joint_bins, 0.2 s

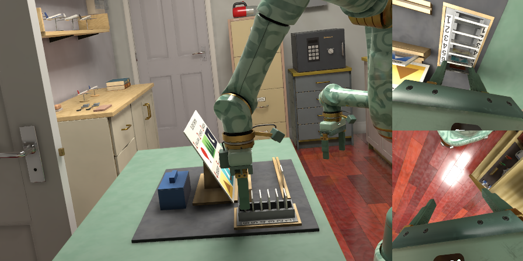R joints 10 -2 -15 91 40 -119 55, 383 -148 769, 0 0 -100, 0 100 0, 110. L joints 16 108 -72 99 117 -35 34, 183 614 896, 0 0 -100, -64 77 0, 49. Torso joints 400. Base. Camera -423 1314 1271, 71 -67 -22, -70 -70 -11

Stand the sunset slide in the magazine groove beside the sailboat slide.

128 128 128 128 128 128 128 255 128 128 128 128 128 128 128 106 128 128 128 128
